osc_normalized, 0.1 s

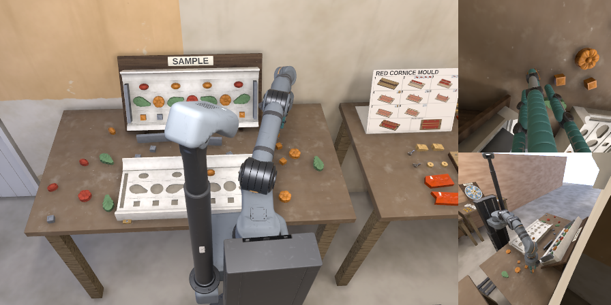R 693 -198 62, -1 0 -100, -58 -81 0, 41. Base. Camera -488 156 1314, 64 -7 -76, -9 -100 2

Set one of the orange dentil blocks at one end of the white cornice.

[-0.007, -0.002, -0.032, 0.000, 0.000, 0.000, 0.35, 0.000, 0.000, 0.000]
